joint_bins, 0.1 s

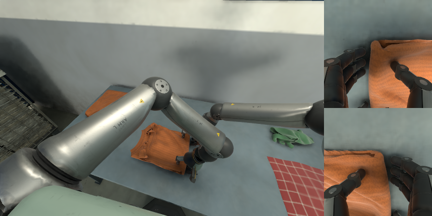R joints 93 26 -124 94 -41 5 -104, 541 -72 30, 4 29 -96, -13 -95 -29, 48, tips 0 -33 145, 23 32 146, 0 32 147, -23 31 147. L joints 94 -20 -123 90 -72 7 101, 373 -57 30, 4 28 -96, 12 95 28, 47, tips 0 33 145, 23 -32 147, 0 -32 147, -23 -32 147. Torso joints 764. Base. Head 12 45. Camera 135 15 693, 69 15 -71, 21 -98 0

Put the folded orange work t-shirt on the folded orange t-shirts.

128 128 128 128 128 128 128 97 128 128 128 128 128 128 128 128 128 128 128 128 128 128 128 128 129 128 128 98 128 128 128 128 128 128 128 128 128 128 128 128 128 128 128 128 128 128
